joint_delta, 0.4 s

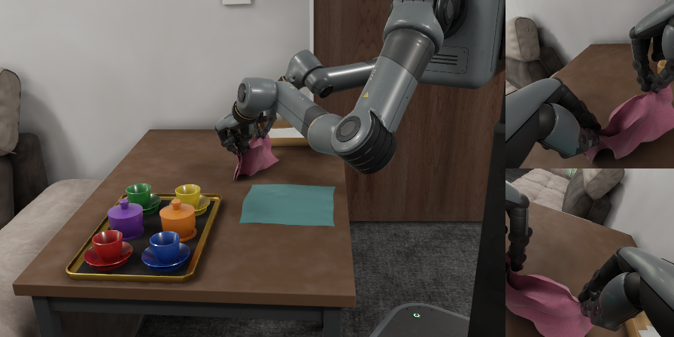R joints 40 19 -66 96 11 -66 77, 542 119 82, 0 24 -97, 99 15 4, 0, tips 15 39 122, 24 50 125, 6 51 121, -14 43 56. L joints -4 48 -19 121 32 -53 40, 517 238 82, 5 -27 -96, -100 4 -6, 0, tips 14 -39 123, 24 -52 125, 6 -56 122, -14 -43 56. Torso joints 659. Base. Camera -338 1290 584, 57 -73 -38, -80 -60 -4

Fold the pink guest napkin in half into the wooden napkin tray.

R474508510557456436550500t504517493i499486494m500497498r500500500 L524532504509568497455500t505478491i499517493m500505497r500500500 B500500500
